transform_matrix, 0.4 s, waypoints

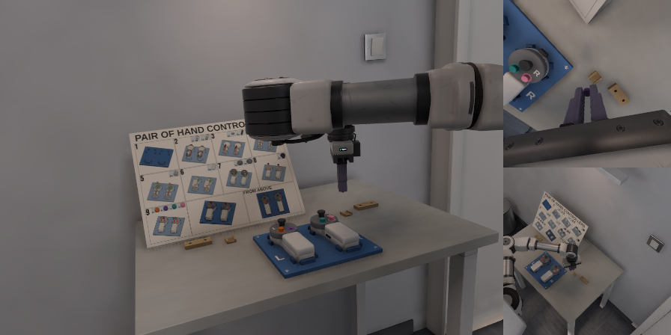R 689 34 87, 0 -1 -100, 89 -45 0, 11. Base. Camera -54 492 361, 93 -28 -23, -31 -95 -9
matrix: 0.449 0.893 0.001 0.689 0.893 -0.449 -0.008 0.034 -0.006 0.005 -1.000 0.087; gripper: 0.011
base: 0.000 0.000 0.000

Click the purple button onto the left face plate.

matrix: 0.485 0.875 -0.003 0.631 0.875 -0.485 -0.005 0.169 -0.006 0.000 -1.000 0.087; gripper: 0.000
